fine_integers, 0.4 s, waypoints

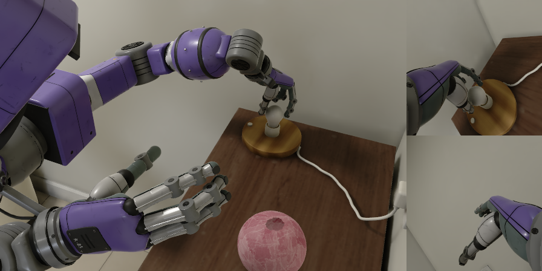R 465 16 401, 39 91 16, 82 -42 39, 96, tips 15 -12 123, 21 106 124, 4 106 125, -13 107 122. L 452 573 91, -1 0 -100, -52 -85 0, 18, tips -8 -23 124, 35 -67 125, 6 -44 69, -10 -42 61. Camera 624 -293 730, -30 71 -64, 92 39 1
46486,1563,40131,-12340,-12305,-18953,9600,1492,-1201,12307,2112,10562,12425,393,10631,12533,-1256,10666,12164,45204,57298,9057,30221,-8542,-82,1759,-755,-2327,12399,3550,-6746,12521,612,-4428,6937,-1018,-4233,6124

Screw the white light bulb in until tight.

46481,1563,40134,-12337,-12309,-18952,9600,1492,-1200,12307,2112,10562,12425,393,10631,12533,-1256,10666,12164,45206,57289,8989,30223,-8554,-68,2999,1420,-1551,12345,1415,-7524,12434,610,-4427,6948,-1016,-4231,6052
